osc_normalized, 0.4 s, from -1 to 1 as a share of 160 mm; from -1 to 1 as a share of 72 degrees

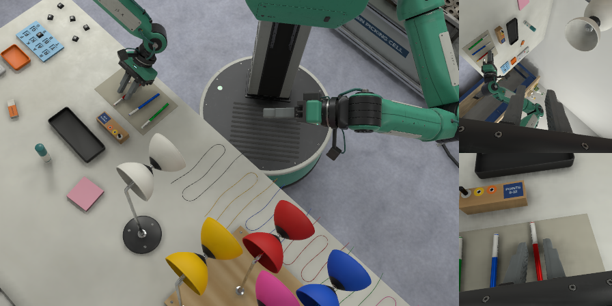R 265 -495 25, 50 -43 -75, -62 -79 4, 22. L 491 -70 404, -8 -92 -38, 42 -37 83, 28. Camera 1059 -175 1437, -41 2 -91, -9 99 6

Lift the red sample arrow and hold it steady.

[0.006, 0.001, -0.042, 0.000, 0.000, 0.000, 0.60, 0.000, 0.000, 0.000, 0.000, 0.000, 0.000, 0.48]
